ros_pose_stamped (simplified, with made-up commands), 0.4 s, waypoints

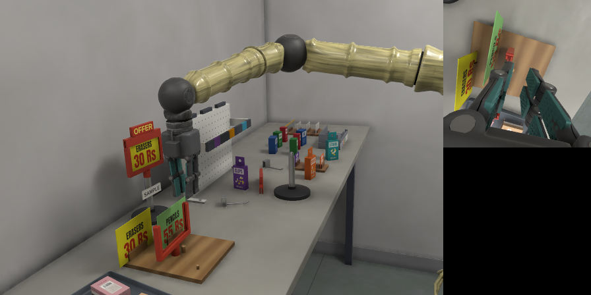R 826 84 175, -1 0 -100, -96 26 1, 22. Base. Camera 547 1018 539, 18 -95 -26, -98 -18 -6
pose: {position: {x: 0.8264, y: 0.0837, z: 0.1755}, orientation: {x: 0.607, y: -0.794, z: -0.003, w: 0.005}}
gripper: {position: 0.0224}
base: {forward: 0.0000, left: 0.0000, turn_left: 0.000}

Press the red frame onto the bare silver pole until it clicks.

pose: {position: {x: 0.8537, y: 0.1246, z: 0.1543}, orientation: {x: 0.628, y: -0.778, z: 0.002, w: -0.001}}
